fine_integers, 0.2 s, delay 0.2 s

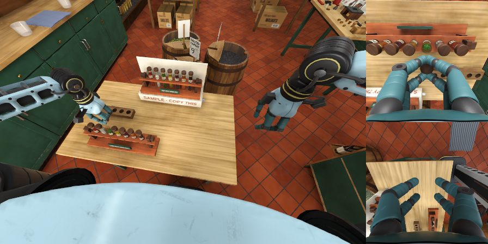R 384 -220 312, 0 0 -100, -100 2 0, 30, tips 19 -23 131, 19 23 131, -19 23 131, -19 -23 131. L 375 417 180, 0 0 -100, 0 100 0, 0, tips 19 4 130, 19 -6 131, -19 -5 130, -19 5 129. Base. Head 9 59. Camera 119 11 687, 50 8 -86, 16 -99 0
38378,-22021,31190,22036,-22383,33,3007,1854,-2309,13090,1857,2319,13108,-1857,2298,13118,-1857,-2280,13104,37541,41675,17997,-33,-31408,-22,0,1904,361,13048,1857,-615,13149,-1857,-530,12953,-1857,481,12938,0,0,0,1584,10373

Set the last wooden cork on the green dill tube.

38396,-22020,31179,22043,-22390,21,2957,1854,-2289,13085,1857,2364,13135,-1857,2239,13042,-1857,-2241,13042,37527,41617,17546,-58,-31444,-20,0,1821,-1024,12255,1857,1735,11749,-1857,1320,11903,-1857,-1370,11888,-9,-20,-3,1603,10367
